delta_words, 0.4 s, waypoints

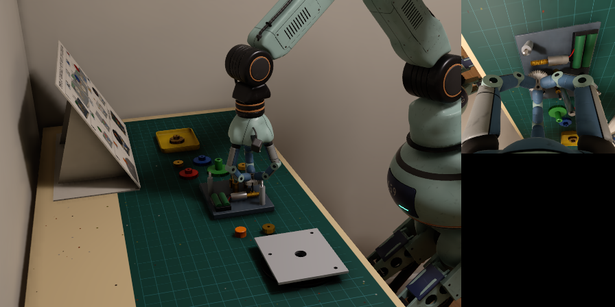R 28 574 1192, 1 100 0, -91 0 41, 10, tips 0 -13 131, 11 6 131, -12 6 132. Base. Camera 621, -1 40 92, 100 3 0

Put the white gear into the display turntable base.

R down 9 tipaway 0 close 10t500506496i492495494m508495494
